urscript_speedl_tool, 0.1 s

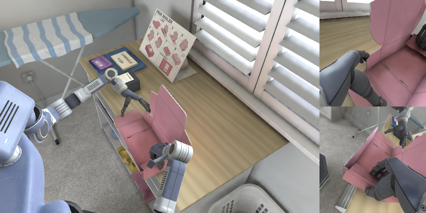R -18 954 582, -7 100 -4, -50 0 86, 35, tips 15 24 125, 21 72 126, 4 75 124, -12 72 122, -28 69 109. L -131 967 874, 7 71 -70, -99 -1 -10, 96, tips 15 19 119, 21 -113 120, 4 -114 121, -12 -114 118, -28 -110 98. Base. Camera 1773, -1 72 69, 100 1 0

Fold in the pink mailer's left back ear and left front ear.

speedl(in_tool([0.000, 0.000, 0.000, 0.00, 0.00, 0.00]), a=5) # right
rq_move(203) # right
set_thumb([0.000, 0.000, 0.000]) # right
set_index([0.000, 0.000, 0.000]) # right
set_middle([0.000, 0.000, 0.000]) # right
set_ring([0.000, 0.000, 0.000]) # right
set_little([0.000, 0.000, 0.000]) # right
speedl(in_tool([0.025, 0.052, 0.029, 0.01, 0.00, 0.06]), a=5) # left
rq_move(1) # left
set_thumb([-0.005, 0.019, -0.007]) # left
set_index([-0.001, -0.020, -0.013]) # left
set_middle([0.000, -0.011, -0.005]) # left
set_ring([-0.001, -0.014, -0.010]) # left
set_little([-0.002, -0.013, -0.009]) # left
set_base([0.000, 0.000, 0.00])
